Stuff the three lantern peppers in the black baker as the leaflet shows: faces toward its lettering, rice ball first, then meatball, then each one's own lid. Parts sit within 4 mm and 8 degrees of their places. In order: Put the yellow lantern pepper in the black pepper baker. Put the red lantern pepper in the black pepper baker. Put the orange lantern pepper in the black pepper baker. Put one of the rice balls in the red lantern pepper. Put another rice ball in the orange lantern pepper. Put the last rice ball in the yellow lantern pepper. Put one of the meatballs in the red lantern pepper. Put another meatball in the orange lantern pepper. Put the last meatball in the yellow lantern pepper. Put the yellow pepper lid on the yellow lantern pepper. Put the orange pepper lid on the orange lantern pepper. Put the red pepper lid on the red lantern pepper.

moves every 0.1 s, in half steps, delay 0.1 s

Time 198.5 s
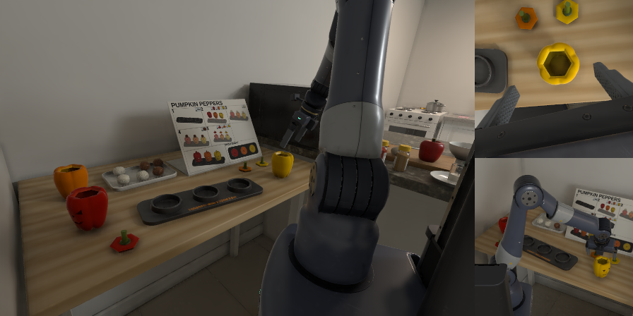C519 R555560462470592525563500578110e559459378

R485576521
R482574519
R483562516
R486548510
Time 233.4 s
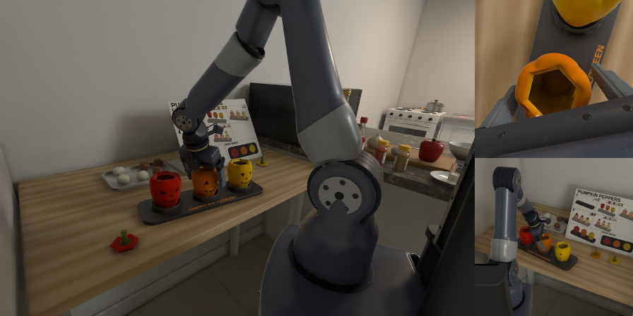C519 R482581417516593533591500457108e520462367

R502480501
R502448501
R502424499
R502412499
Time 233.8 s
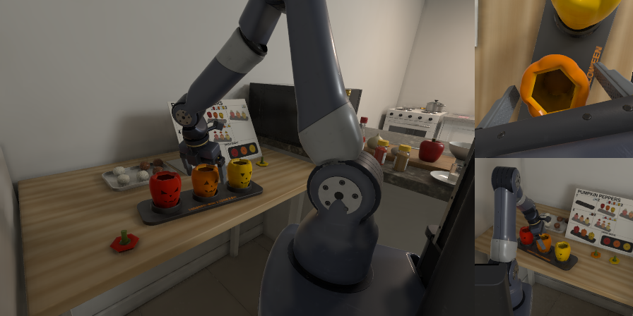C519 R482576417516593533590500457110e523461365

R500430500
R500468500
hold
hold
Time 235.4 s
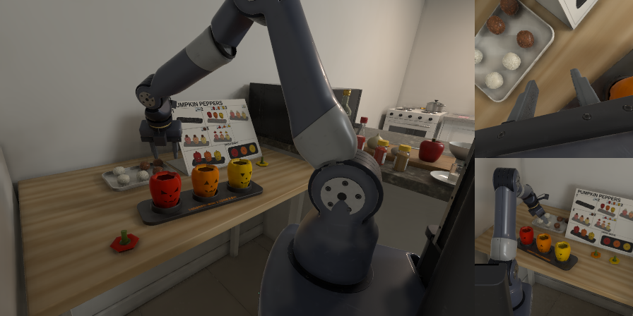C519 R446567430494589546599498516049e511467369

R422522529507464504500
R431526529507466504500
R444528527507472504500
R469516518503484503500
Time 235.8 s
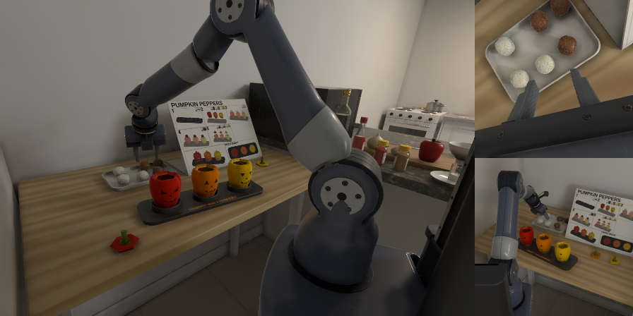C519 R429572436481586547591498542049e502474374

R491504508501494502500
R502498501
hold
hold
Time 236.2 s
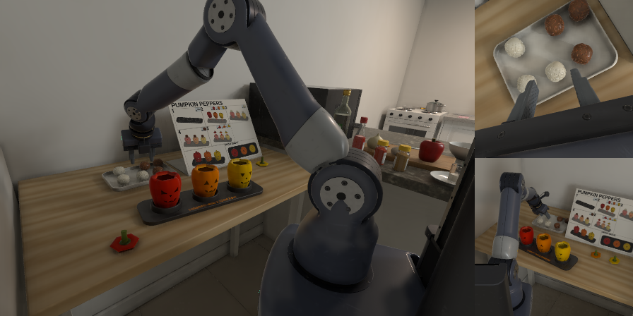C519 R425574438476585547588498548049e500477376

hold
R495522511500496500500
R487544521500494500500
R486550525
R490538520
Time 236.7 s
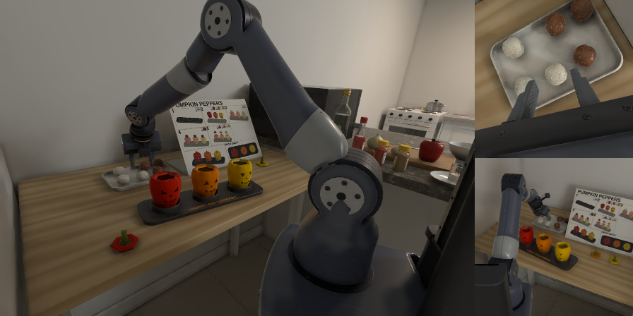C519 R423579441475585546586498550049e497480378

R493528517
R496522513
R498512506
hold
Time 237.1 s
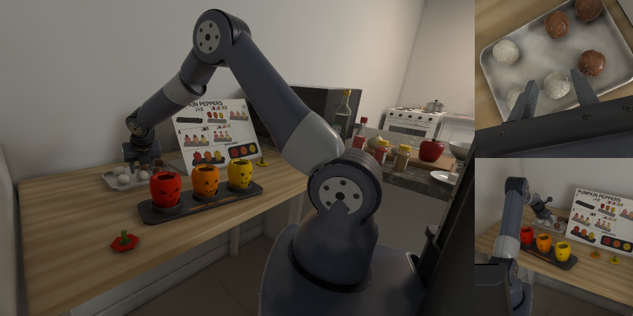C519 R421587445475585546586498551049e493485382

hold
hold
R502500501499500502478
hold
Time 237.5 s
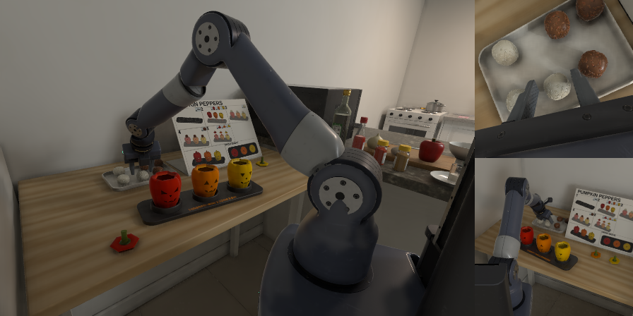C519 R421587445475585546586498551049e493486382

hold
hold
hold
hold
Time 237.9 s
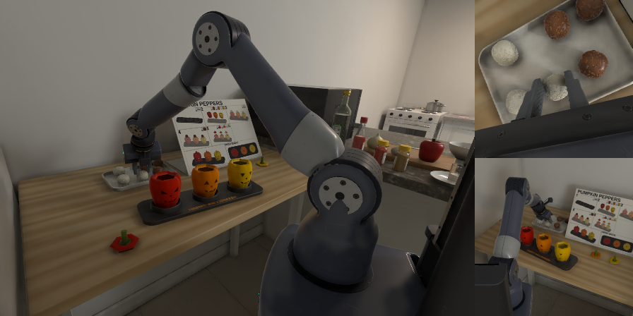C519 R421587445474585546586499551032e493486382

R502492499
R506468495
R510440486
R524424468
R541422448
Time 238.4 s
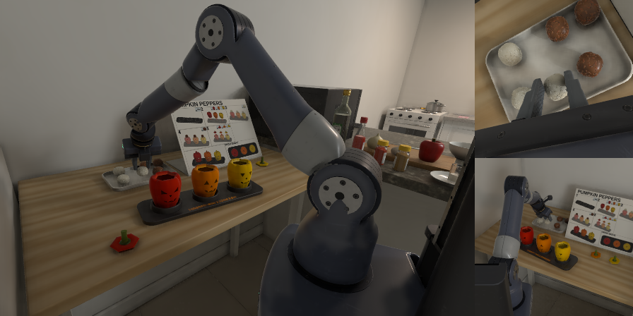C519 R422581444474585546586499551032e496482380

R553432435501500498500
R558442426
R561450422
R565454417498498499500
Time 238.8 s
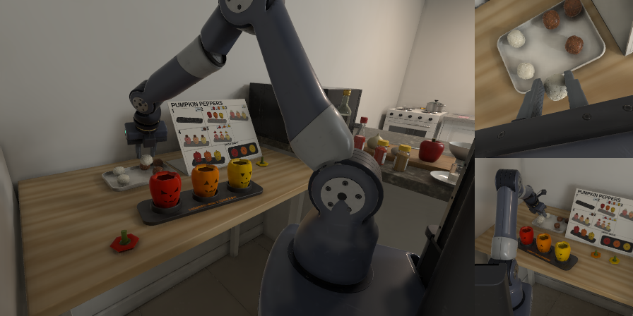C519 R432566430474585546586498551032e509468369

R565460417498496499500
R565468417500496500500
R562482421501494498500
R555498429499494498500
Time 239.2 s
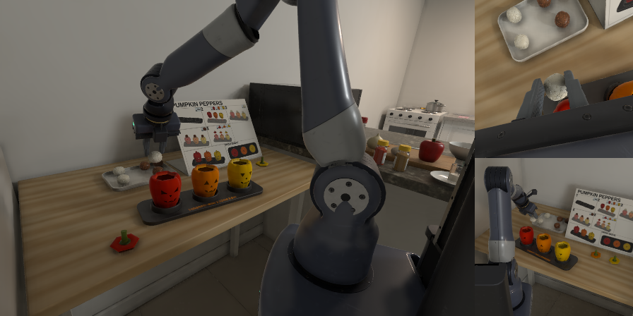C519 R445557412473585546585499553032e525458358

R541518448
R524534470
R510538486
R503530497
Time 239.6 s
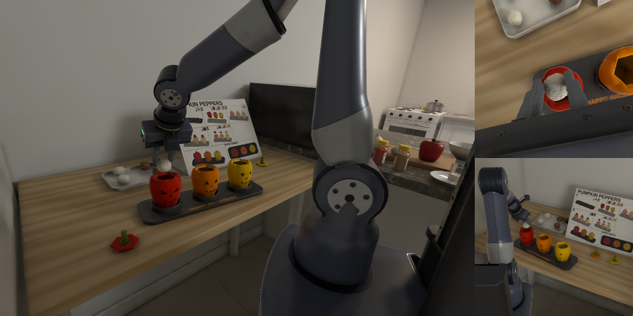C519 R454560400473585545584498555032e532456353

R502516501
hold
hold
R500500500
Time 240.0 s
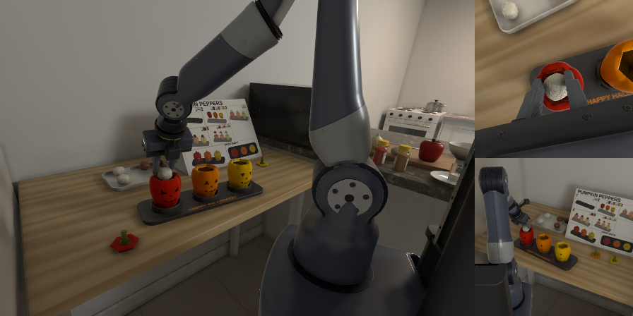C519 R454564400473585545584498555032e530456354

hold
R500508500
R502516501
R501518502
R501512502
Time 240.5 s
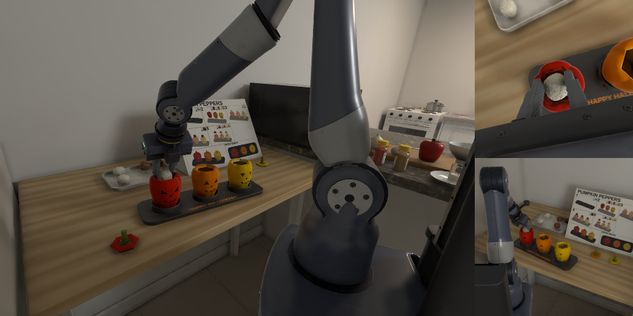C519 R454567400473585545584498555032e528457354

R502506501
hold
hold
R502500501500500500510
R502500501500500500504
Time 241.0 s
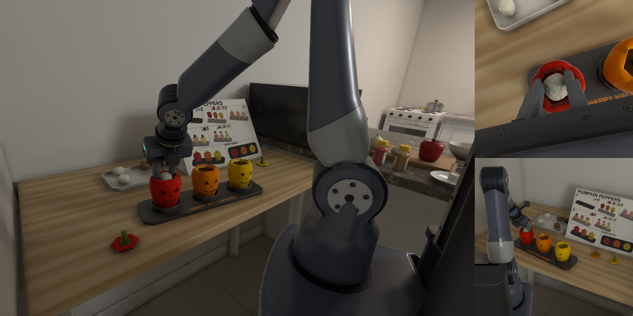C519 R454568400473585545584498555032e527457355

hold
hold
hold
R500496500
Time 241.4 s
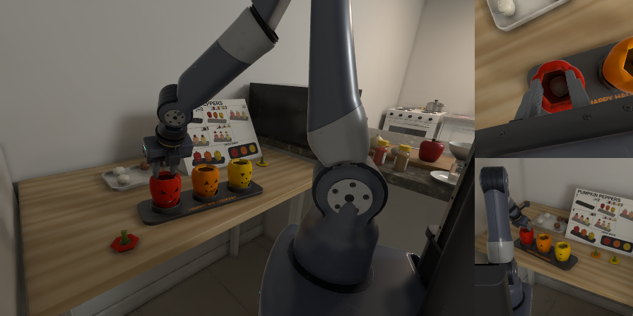C519 R454568400473585545584498555036e527457355

R500492500
R500482500
R502476501
R502482501
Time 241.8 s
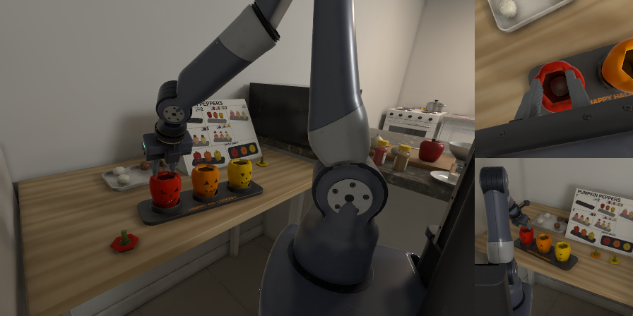C519 R454565400473585545584498555036e528457354

hold
hold
R474486517500500500513
R445478536499498502500
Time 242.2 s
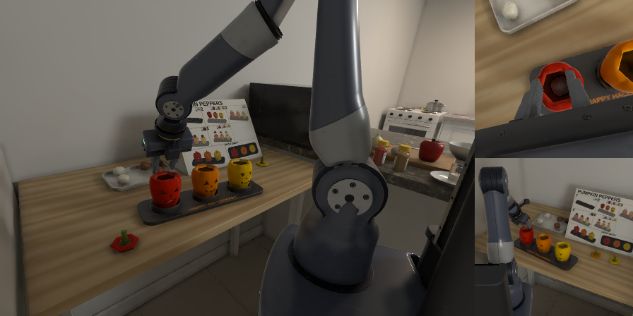C519 R454564400473585545584498555036e530457354

R425492548
R417510554500498500500
R411520559
R411524561
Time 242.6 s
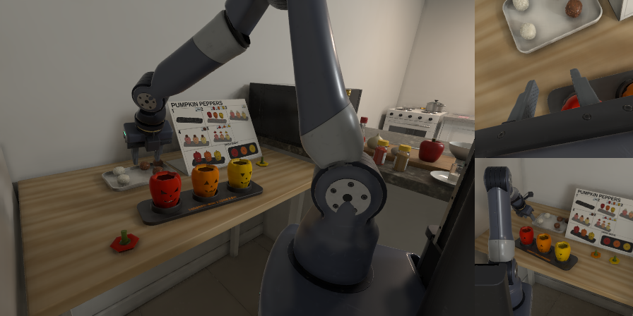C519 R437563411472585544583498556049e518461359

R411530559501498502500
R416534558
R430534550
R449534539
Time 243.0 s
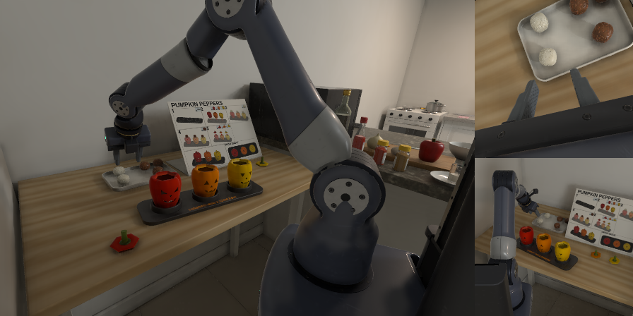C519 R418570424472585544582498557049e501472368

R472520523501498502500
hold
R502496501
R502500499500500500500
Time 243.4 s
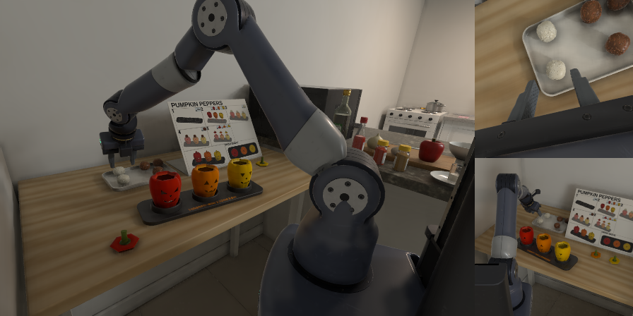C519 R413574428471585544582499557049e495479372

hold
R499502502
R492520512
R487542523
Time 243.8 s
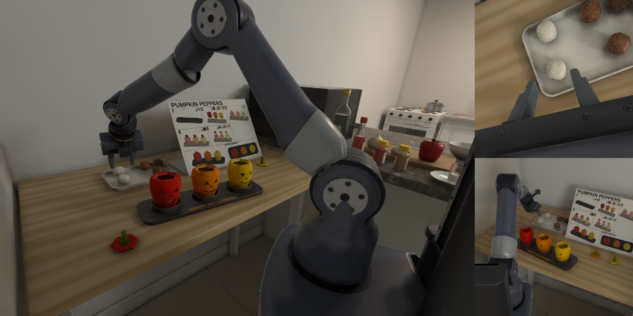C519 R412575429471585544582499557049e495479372

R484548526
R487540523
R491530516
R494522513
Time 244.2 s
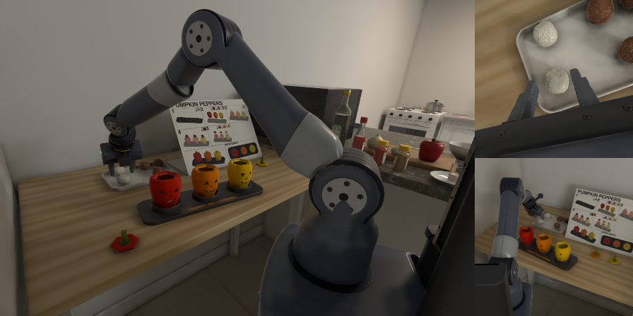C519 R409585434471585544582499557049e489486376

R498512508
hold
hold
hold
hold
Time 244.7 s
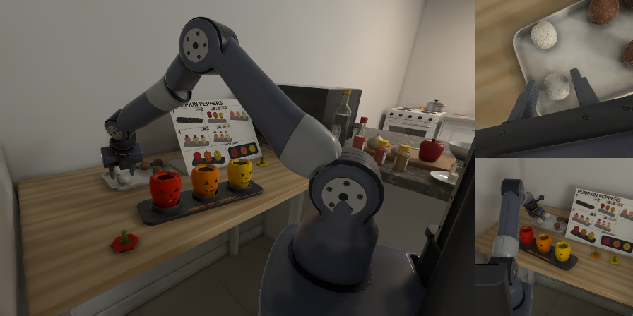C519 R408587435471585544582499557049e488489378

R501498498
R501496498
hold
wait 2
R502498501500500500479
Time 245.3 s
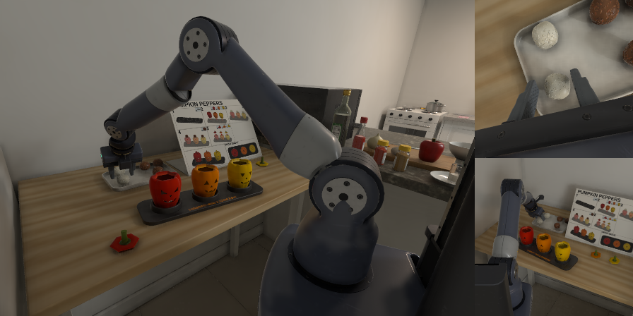C519 R408587435471585544582499557049e488489378

hold
hold
hold
hold
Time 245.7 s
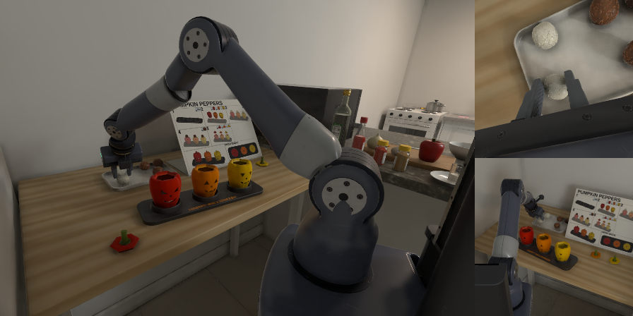C519 R408587435471585544582499557032e488489378

hold
R507486498500500500496
R516464496
R536446490500498500500
R563442486
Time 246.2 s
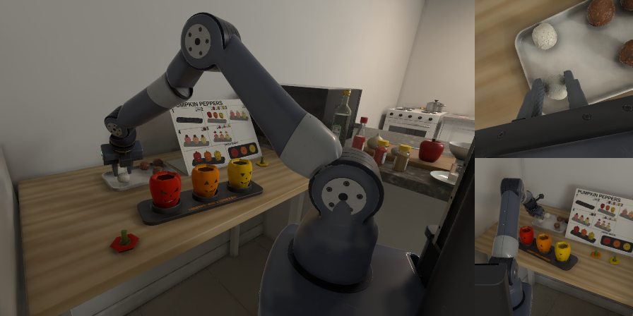C519 R409584435471585544582498557031e490486377

R581446481500498500500
R588454479
R592458480
R592460480
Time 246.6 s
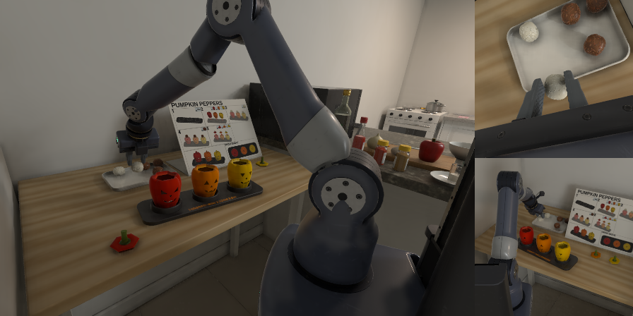C519 R425572430470585544581499559031e503472372

R595460477
R594462478
R596462479
R594464478498502499500
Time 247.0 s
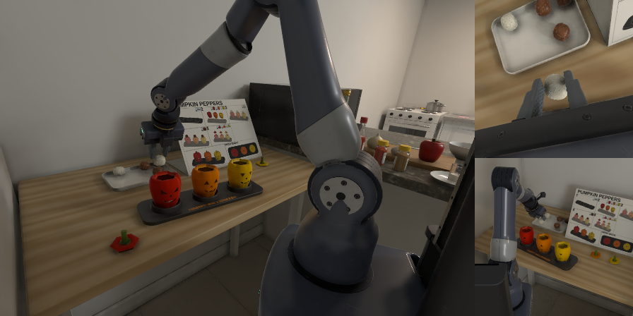C519 R445564426470585544581499559031e520461365

R594468478498504499500
R596472479500504500500
R592482478501504498500
R583498481501506498500
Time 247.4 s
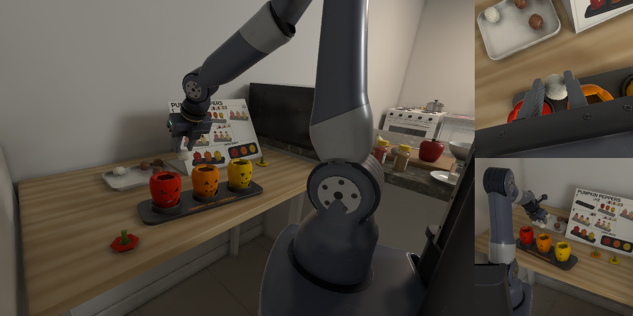C519 R466556421470585544582499557031e538455356

R563516486
R536530492
R516534496
R506530500
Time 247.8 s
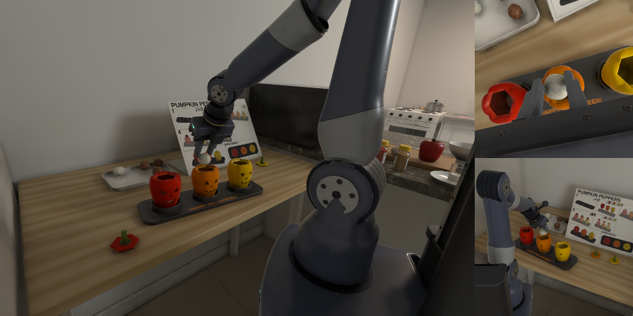C519 R479559417472585545583499555031e546454351

R502520501
hold
R500502500
hold
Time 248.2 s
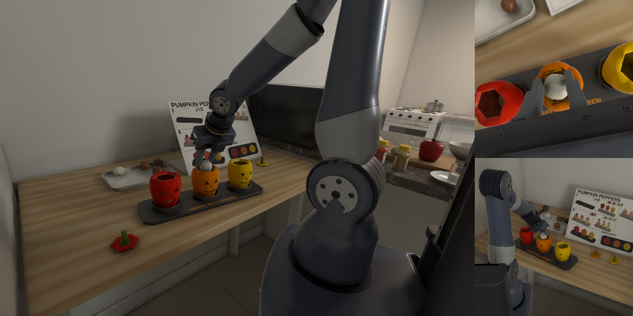C519 R480564417472585545583498555031e544454353

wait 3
R499500502
hold
R501500502
hold
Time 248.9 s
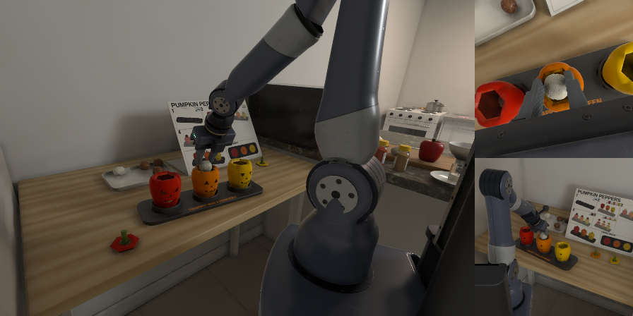C519 R480564417472585545583498555031e543454354

hold
R501508498
R501518498
R500520500498500499500
